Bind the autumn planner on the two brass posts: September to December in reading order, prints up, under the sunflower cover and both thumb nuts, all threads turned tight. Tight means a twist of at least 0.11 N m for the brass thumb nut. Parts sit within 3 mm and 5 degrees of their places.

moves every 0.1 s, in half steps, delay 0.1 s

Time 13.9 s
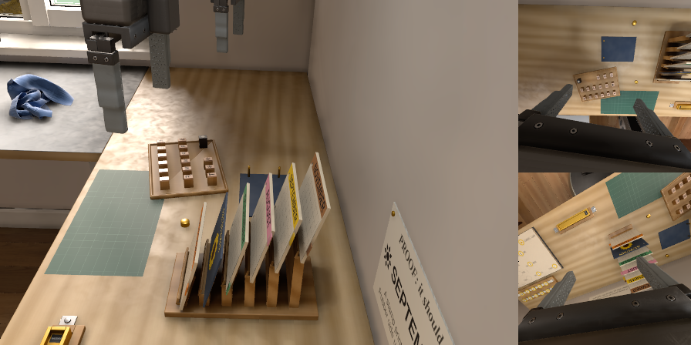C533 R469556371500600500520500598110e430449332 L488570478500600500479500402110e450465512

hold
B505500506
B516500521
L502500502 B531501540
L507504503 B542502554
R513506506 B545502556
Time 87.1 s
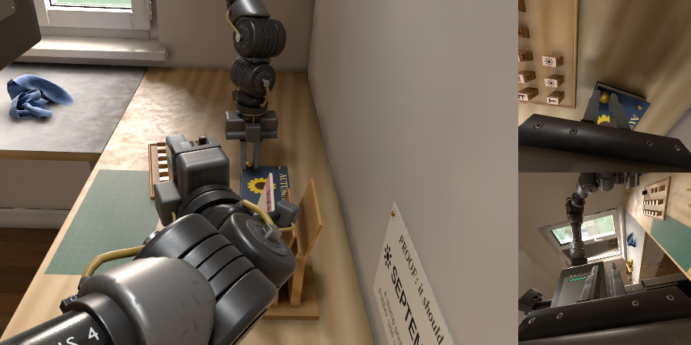C533 R477570374461500592500600500016e455548264 L500642479500600500600500494017e475531517

L500500500500580500500
L500500500500546500500
L500500500500520500500
hold
hold
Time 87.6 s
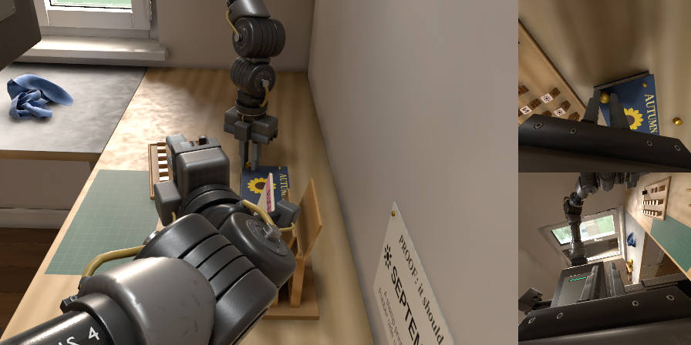C533 R477570374461500592500600500016e455548264 L500642479500600500586500449017e476529516

L500500500500474500510
L500500500500444500509
L500500500500412500500
L498500500500394500500
L500500500500386500500
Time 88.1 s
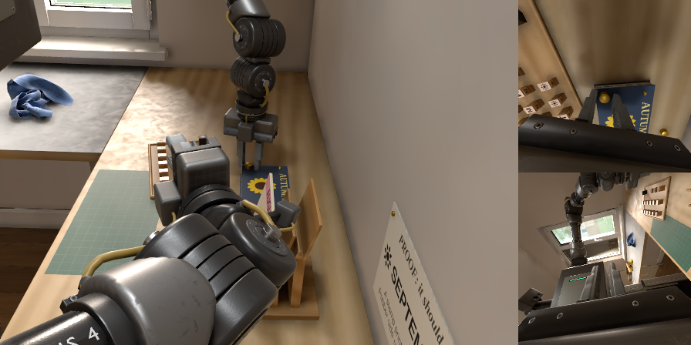C533 R477570374461500592500600500016e455548264 L500642479500600500599500488026e474532517

L500500500500384500500
L500500500500384500500e491514507
L498500500500382500500
L500500500500382500500
L500500500500382500500
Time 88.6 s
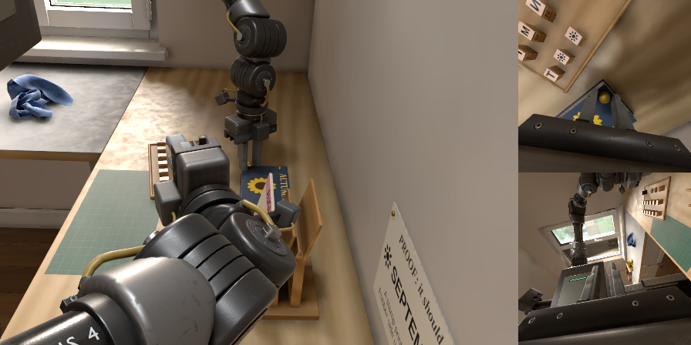C533 R477570374461500592500600500016e455548264 L500642479500600500566500575026e471536519

L500500500500382500500
L498500500500382500500
L500500500500382500500
L500500500500382500500e494514501
L500500500500382502500
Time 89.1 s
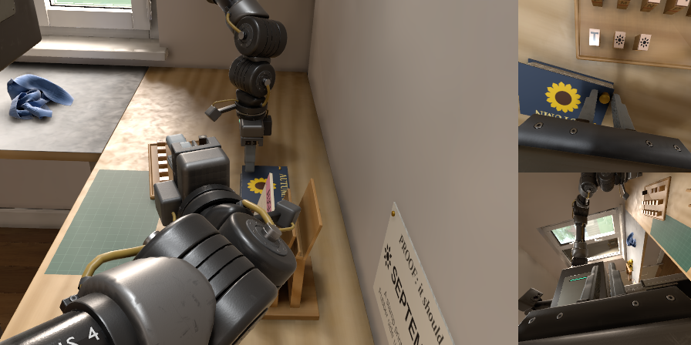C533 R477570374461500592500600500016e455548264 L500642479500600500473501596026e468541521

L500500500500382500500
L500500500500382500500
L500500500502382500500
L498500500500382502500
L500500498500384500500
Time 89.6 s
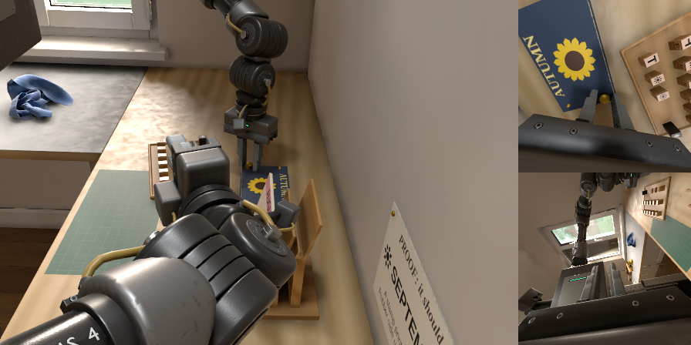C533 R477570374461500592500600500016e455548264 L500642479500600500405500531026e466546521

L500500500500382500500e494512501
L500500500500382500500
L500500500500382500500
L500500500500382500500
L498500500500382500500
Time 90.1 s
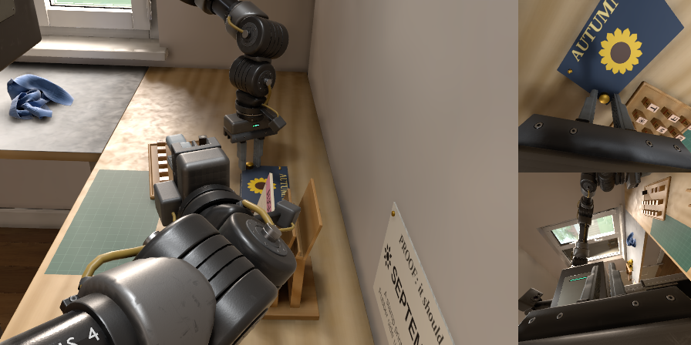C533 R477570374461500592500600500016e455548264 L500642479500600500422500438026e464550522

L500500500500382500500e502500498
L498502500500382502500
L502500500500384500500
L500500500500398500500e496510499
L500498500500424500474
